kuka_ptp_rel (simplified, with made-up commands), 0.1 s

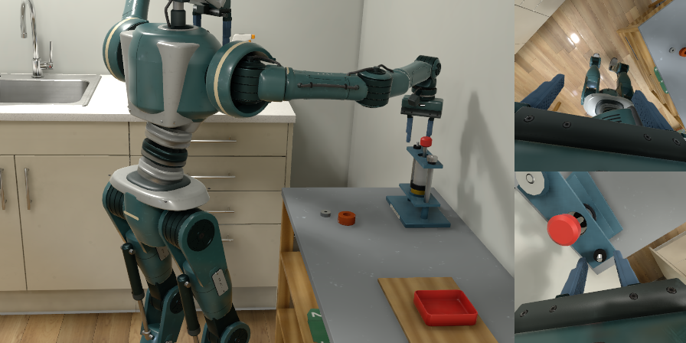R joints 86 40 -82 50 -96 92 -17, 598 -387 1027, 0 -1 -100, -44 90 -1, 42. L joints 131 41 -82 122 -45 100 -92, 260 126 1270, 0 0 -100, 0 -100 0, 110. Torso joints 471. Base. Camera -1093 -1340 1626, 68 64 -36, 69 -72 4

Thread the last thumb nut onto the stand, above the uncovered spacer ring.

R: PTP_REL {A1 0.56, A2 1.48, A3 0.20, A4 3.32, A5 0.26, A6 0.99, A7 -0.08}
